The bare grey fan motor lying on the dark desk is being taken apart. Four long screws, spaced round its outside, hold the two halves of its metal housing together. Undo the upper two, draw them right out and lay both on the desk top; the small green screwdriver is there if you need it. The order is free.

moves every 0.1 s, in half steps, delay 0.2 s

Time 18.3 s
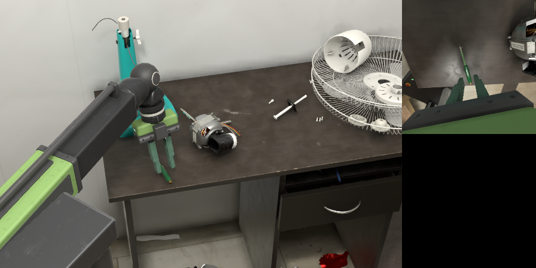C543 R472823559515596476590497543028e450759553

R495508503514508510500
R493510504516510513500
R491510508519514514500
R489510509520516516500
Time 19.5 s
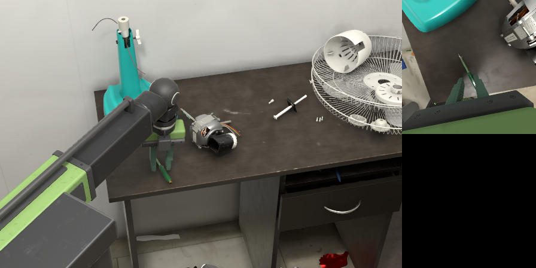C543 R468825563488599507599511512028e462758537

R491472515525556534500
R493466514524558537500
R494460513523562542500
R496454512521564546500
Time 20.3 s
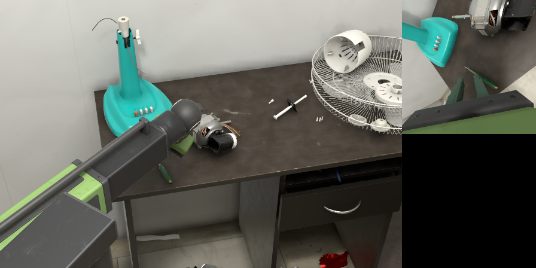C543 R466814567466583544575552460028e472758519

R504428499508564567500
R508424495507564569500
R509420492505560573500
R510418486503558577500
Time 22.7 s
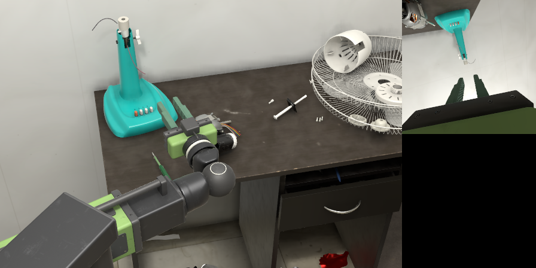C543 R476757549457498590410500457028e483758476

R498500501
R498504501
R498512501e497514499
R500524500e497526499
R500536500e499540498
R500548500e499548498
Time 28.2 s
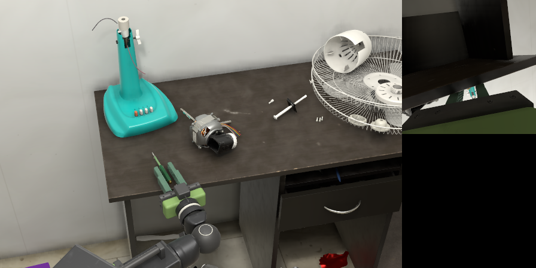C543 R469827564457500590410500457027e478826488

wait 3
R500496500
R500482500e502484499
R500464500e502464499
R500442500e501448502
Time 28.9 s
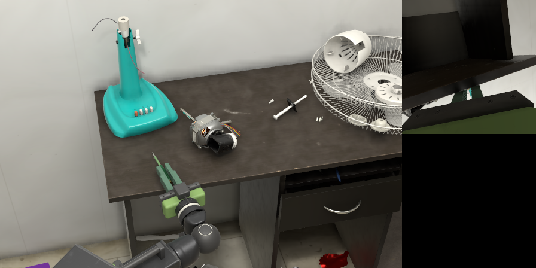C543 R469826564457500590410500457012e478826488

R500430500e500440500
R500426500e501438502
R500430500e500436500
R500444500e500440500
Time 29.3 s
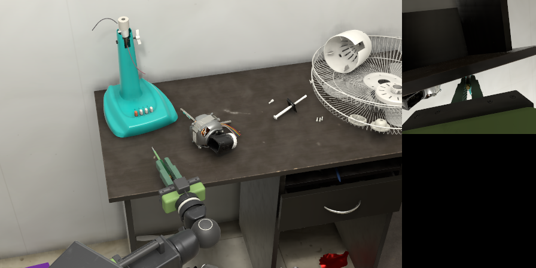C543 R469818564457499590410500457013e478818488

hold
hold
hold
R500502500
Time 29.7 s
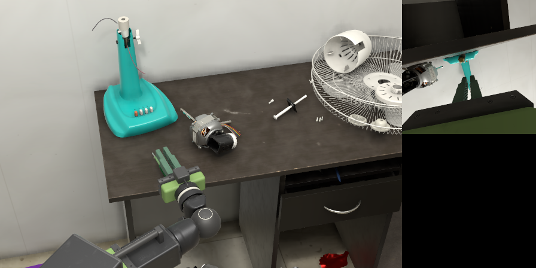C543 R469810564457500590410500457000e478810488

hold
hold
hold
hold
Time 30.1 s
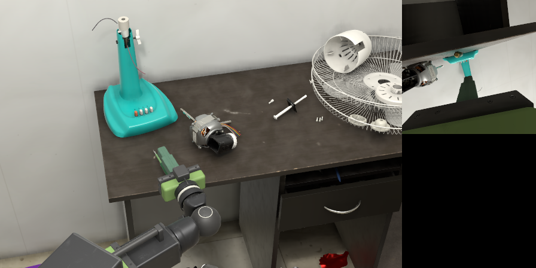C543 R469810564457500590410500457000e478810488

R501500504501500502528
R503500508
R505500511
R505500511
R504500509
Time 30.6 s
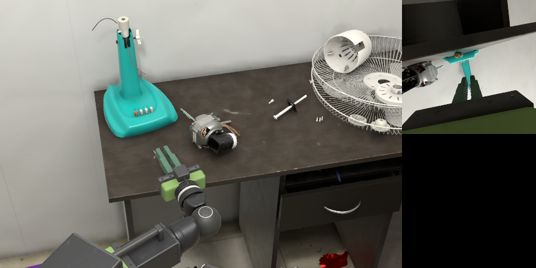C543 R469810564457500590410499457025e478811489

hold
hold
hold
hold
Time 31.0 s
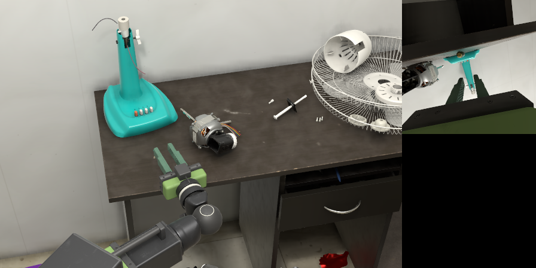C543 R470810566457500590410499457028e479811490

R500504500
R500518500e499518498
R500536500e499536498
R500556500e499550498
R500568500e499560498
R500572500e499562498
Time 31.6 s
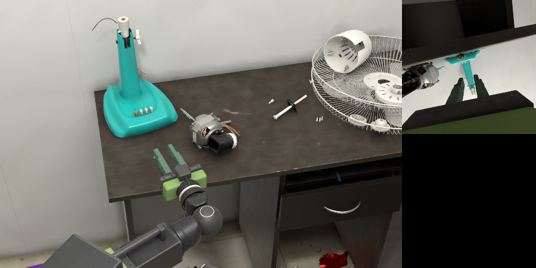C543 R470813566457500590410499457028e479815490

R500568500e499564498
R500554500e499558498
hold
R500516500502500499500
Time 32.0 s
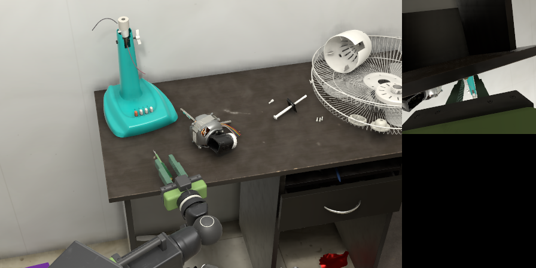C543 R470824566457500590410499457028e479825490

hold
hold
hold
R500500500
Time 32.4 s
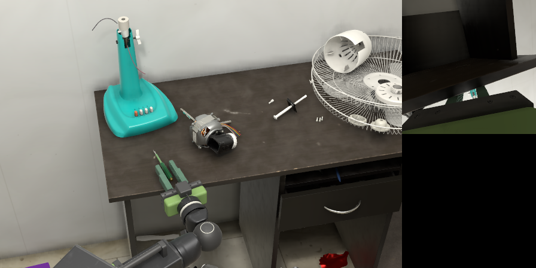C543 R470827566457500590410500457028e479827490

hold
hold
hold
R500498500
R500496500
R500494500
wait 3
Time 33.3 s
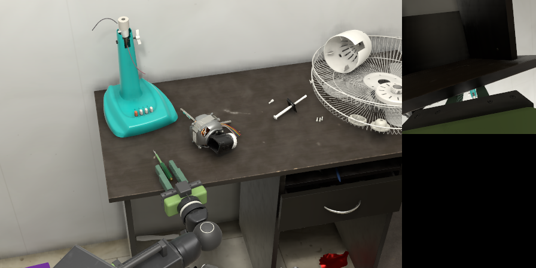C543 R470827566457500590410500457028e479827490

R498494501
R498494501
hold
R500496500
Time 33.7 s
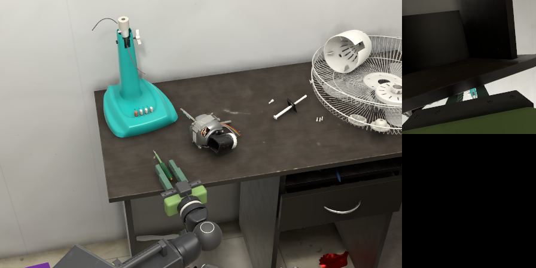C543 R470826566457500590410500457028e479826490

hold
hold
R500498500500500500472
hold
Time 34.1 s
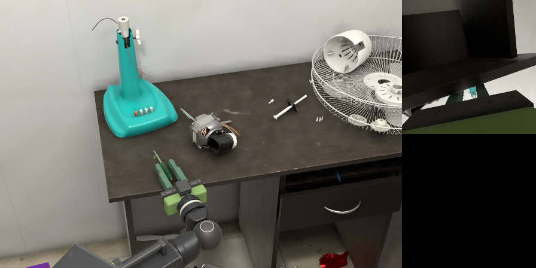C543 R470826566457500590410500457028e479826490

hold
hold
hold
hold
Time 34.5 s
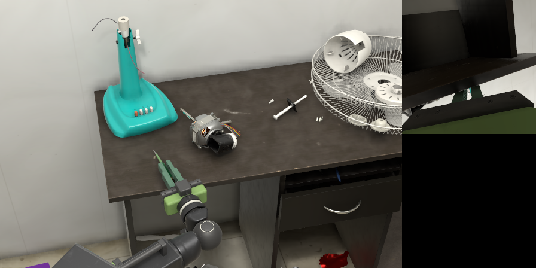C543 R470825566457500590410500457011e479826490

hold
R500488500e499488498
R500472500e499472498
R500450500e499454498
R500436500e499444498
R500428500e497438499
R500430500e497436499
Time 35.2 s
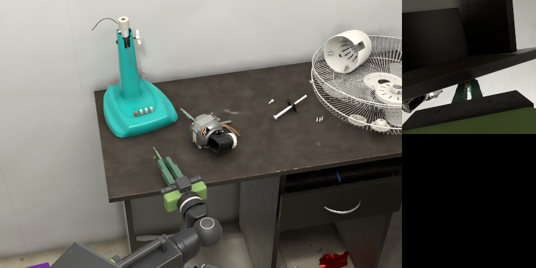C543 R470820566457499590410500457011e479820490

R498440501e497438499
R498460501e497456499
hold
hold
